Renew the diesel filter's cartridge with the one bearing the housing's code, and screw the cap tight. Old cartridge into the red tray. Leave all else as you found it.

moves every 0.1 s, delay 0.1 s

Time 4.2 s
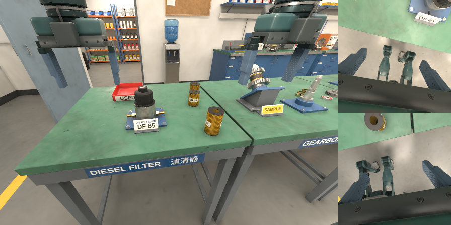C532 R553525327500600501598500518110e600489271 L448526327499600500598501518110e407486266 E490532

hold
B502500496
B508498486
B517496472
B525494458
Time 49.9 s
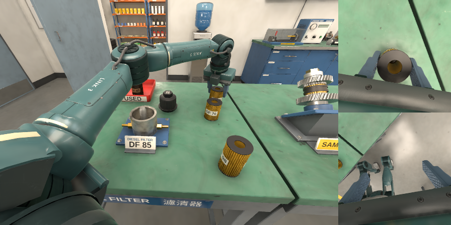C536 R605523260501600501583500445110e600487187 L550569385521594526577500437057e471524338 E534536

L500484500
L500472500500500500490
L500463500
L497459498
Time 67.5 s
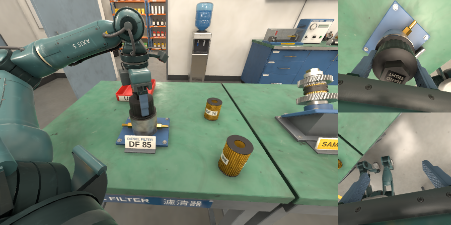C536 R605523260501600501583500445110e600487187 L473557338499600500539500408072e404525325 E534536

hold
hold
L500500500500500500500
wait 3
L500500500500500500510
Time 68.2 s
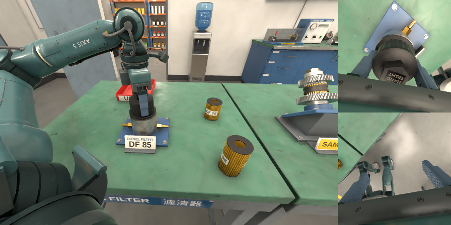C536 R605523260501600501583500445110e600487187 L473557338499600500538500408072e404525325 E534536

hold
hold
hold
L500500500500499500500
L500501501500482499500
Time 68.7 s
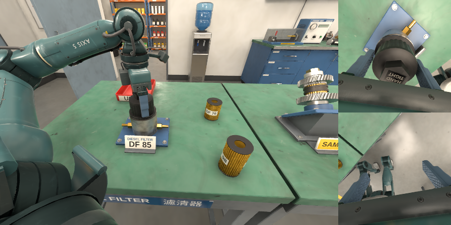C536 R605523260501600501583500445110e600487187 L474557338499600500538500408082e404525325 E534536

L499501501500461499500
L499500501500449499500
L500500500500446500500e499496498
L501500500500446500500
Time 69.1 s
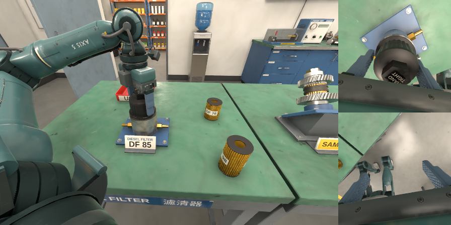C536 R605523260501600501583500445110e600487187 L473557338500600500576500435082e403526324 E534536

L500500500500446500500
L500500500499446500500
L500500500499445500500
L501500500500445500500e500497499
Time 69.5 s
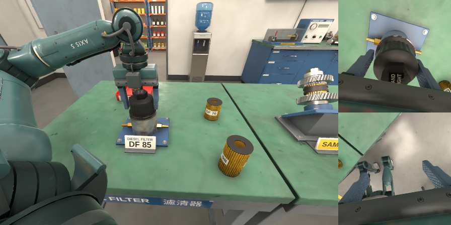C536 R605523260501600501583500445110e600487187 L473557338500600500600500509082e403525324 E534536

L500500500500446500500
L500499499500446500500
L500500500499446500500e500495498
L501500500500446500500
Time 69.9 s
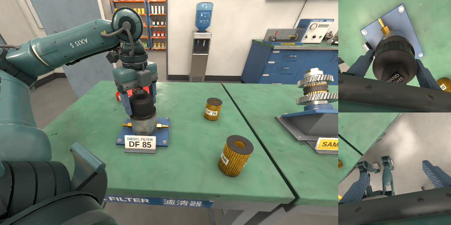C536 R605523260501600501583500445110e600487187 L473557338500600500562500578082e403524324 E534536

L501499500500446500500
L500500500499446501500
L500500500499446501500
L500500500500446500500e499496498
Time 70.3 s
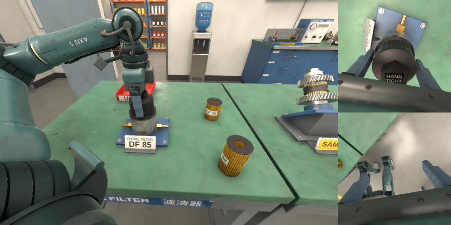C536 R605523260501600501583500445110e600487187 L474557338500600500487500599082e403523323 E534536

L500500499500446500500
L500500500500446500500
L500500500500446500500
L501499500500446500500e500495498
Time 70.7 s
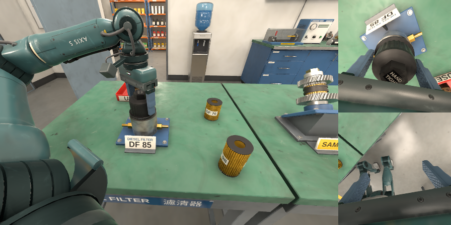C536 R605523260501600501583500445110e600487187 L474557338500600500420500560082e403522323 E534536

L501499500500447500500
L500500500500463501500
hold
L500500500500497500500
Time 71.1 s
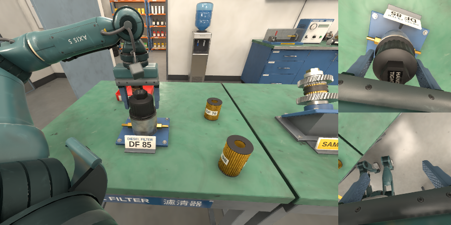C536 R605523260501600501583500445110e600487187 L474557338500600501400500494082e403520322 E534536

hold
hold
L500500500500501500481
hold
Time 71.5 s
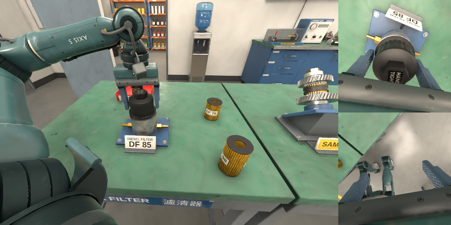C536 R605523260501600501583500445110e600487187 L474557338500600501400500492082e403520322 E534536

hold
L500500500
L500500500500501500500
L500500500500518500500
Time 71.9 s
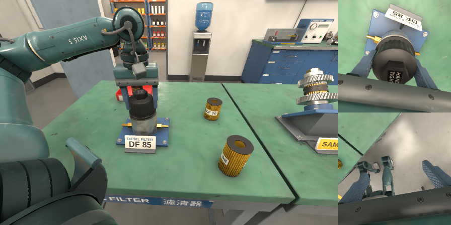C536 R605523260501600501583500445110e600487187 L474557338500600501400500492073e403520322 E534536

L500500500500539500500
L500500500500551500500
L500500500500554500500e500500500
L500500500500555499500
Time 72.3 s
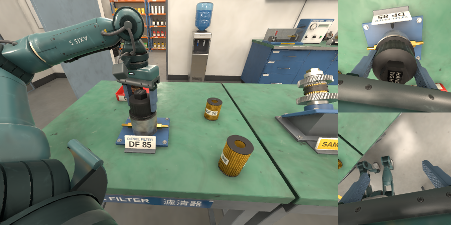C536 R605523260501600501583500445110e600487187 L474557338500600500412500548073e403522323 E534536

L500500500500554499500
L500500500500554499500
L500500500500555499500
L500500500500555499500e500501500
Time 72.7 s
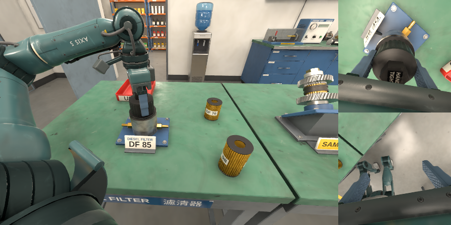C536 R605523260501600501583500445110e600487187 L474557338500600500473500596073e403523323 E534536

L500500500500554499500
L500500500500554499500
L500500500500555499500
L500500500500555499500e500501500
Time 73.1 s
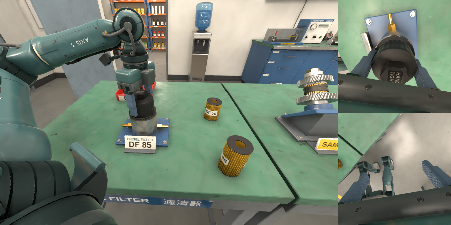C536 R605523260501600501583500445110e600487187 L474557338500600500551500586073e403524324 E534536

L500500500500554499500
L500500500500554499500
L500500500500555499500
L500500500500555499500e500502500
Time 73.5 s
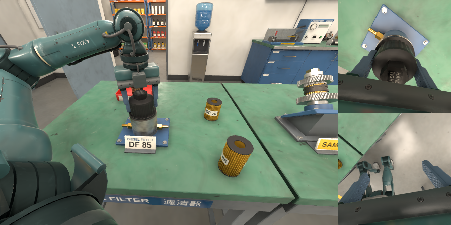C536 R605523260501600501583500445110e600487187 L474557338499600500597500523073e403525324 E534536

L500500500500554499500
L500500500500554499500
L500500500500555499500e500501500
L500500500500555499500
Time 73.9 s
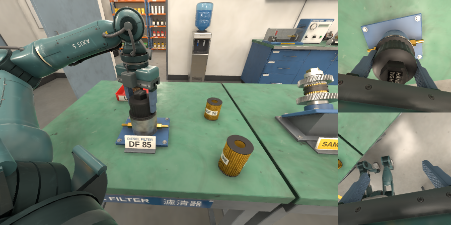C536 R605523260501600501583500445110e600487187 L474557338499600500584501446073e404525325 E534536

L500500500500553499500
L500500500500536499500
L500500500499515499500
hold
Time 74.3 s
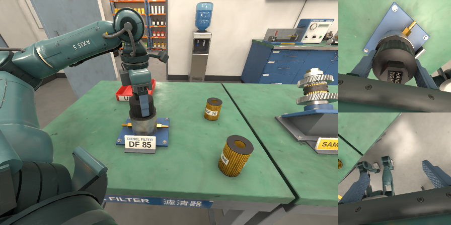C536 R605523260501600501583500445110e600487187 L474557338499600500537501407073e404526325 E534536

hold
L500500500499500499510
L500500500499500499509
hold
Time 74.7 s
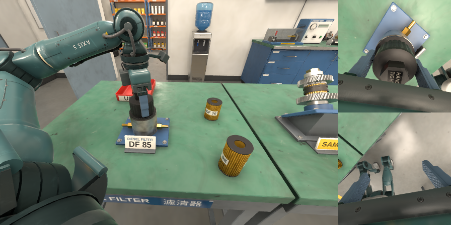C536 R605523260501600501583500445110e600487187 L474557338500600500536500407082e404526325 E534536

L500500500500500500500
L500500500500499500500
L500500499500482500500
L500500499500461500500e499496498
L500500500500449500500
